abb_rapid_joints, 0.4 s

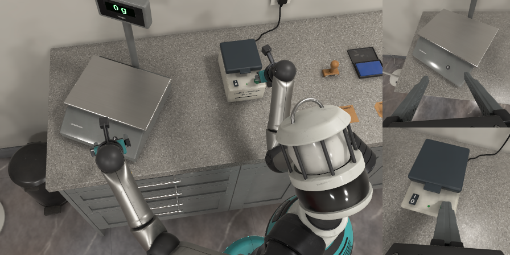R joints 26 1 45 114 -11 -100 163, 394 -453 112, 45 -31 -84, -57 -82 0, 0. L joints 54 14 -23 79 -140 86 -10, 604 82 203, 51 -36 -78, -57 -82 0, 80. Torso joints 366. Camera 93 346 1250, 29 -38 -88, -80 -60 -1
T_ROB_R: MoveAbsJ [26.1,0.9,44.6,114.1,-11.0,-100.4,162.8], vmax, fine, tool0;
T_ROB_R: g_MoveTo 0.0;
T_ROB_L: MoveAbsJ [53.5,14.5,-23.0,79.1,-139.6,86.1,-10.0], vmax, fine, tool0;
T_ROB_L: g_MoveTo 80.0;
Set_torso [365.7];

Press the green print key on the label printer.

T_ROB_R: MoveAbsJ [27.7,-2.2,47.7,113.0,-13.4,-97.0,159.1], vmax, fine, tool0;
T_ROB_L: MoveAbsJ [53.6,14.5,-23.0,79.0,-139.6,86.1,-10.1], vmax, fine, tool0;
